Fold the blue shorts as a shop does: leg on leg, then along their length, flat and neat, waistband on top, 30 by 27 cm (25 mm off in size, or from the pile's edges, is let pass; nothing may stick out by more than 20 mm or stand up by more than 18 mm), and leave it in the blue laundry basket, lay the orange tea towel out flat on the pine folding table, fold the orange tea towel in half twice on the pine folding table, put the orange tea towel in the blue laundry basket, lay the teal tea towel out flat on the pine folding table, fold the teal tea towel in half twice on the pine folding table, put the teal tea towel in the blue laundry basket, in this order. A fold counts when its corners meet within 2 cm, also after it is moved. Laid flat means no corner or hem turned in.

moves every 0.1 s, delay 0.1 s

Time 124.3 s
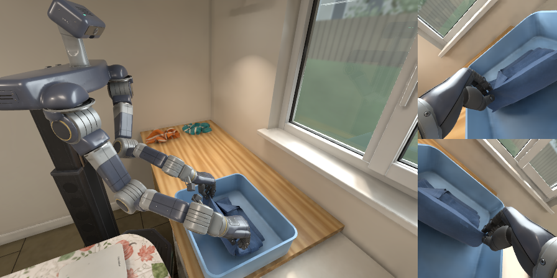C527 R524651356514599507590485541001t511533624i521548625m501550627r487547622l472549610e431624376 L500651407513599507410515459001t518463624i523446626m504449626r487453621l473451609e404611438

R516477509502500495500 L516478510502500495500
R518478510502500495500 L518479510502500495500
R519479510502500495500 L519479510502500495500
R519479510502500495500 L519479510502500495500
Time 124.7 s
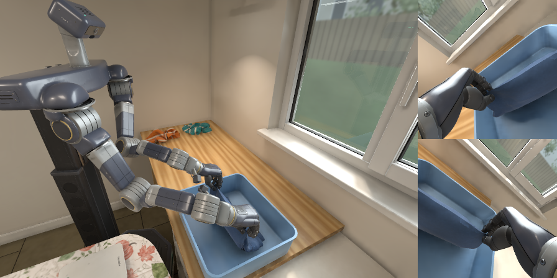C527 R533642359521597510589477541001t511533624i521548625m501550627r487547622l472549610e436621376 L509642411521597510412523459001t518463624i523446626m504449626r487453621l473451609e408609438

R518480510502500495500 L518480511502500495500
R517480510502500494500 L517481510502500495500
R517481510503500494500 L517481510503500494500
R516482510503500495500 L516482510503500494500
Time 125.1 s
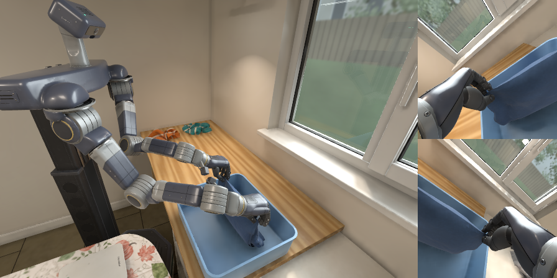C527 R540635363528595512587470540001t511533624i521548625m501550627r487547622l472549610e440619376 L517635415527595512413530460001t518463624i523446626m504449626r487453621l473451609e411608437

R516483510502500495500 L515483510502500495500e509494499
R515485509502500495500 L515485509502500495500e509493498
R513486508502500495500 L514486509502500496500
R512487508501500496500 L512488508501500496500
